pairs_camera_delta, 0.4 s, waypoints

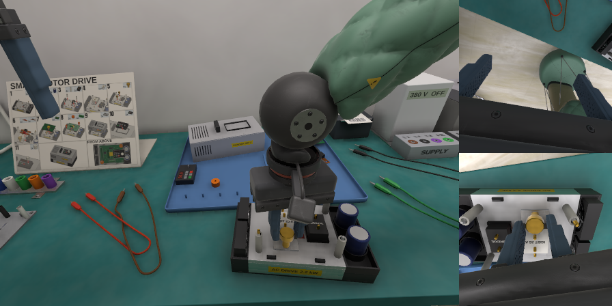R 95 128 375, 8 85 52, -99 12 -5, 29. L -250 -41 228, 7 85 53, 98 -15 10, 110. Camera 1251, -7 -85 -53

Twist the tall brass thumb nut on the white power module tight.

R: position x=+0 y=+0 z=+0 rotation rx=-3.2 ry=-41.3 rz=-25.5 | L: position x=+0 y=+0 z=+0 rotation rx=-0.1 ry=+0.0 rz=+0.0
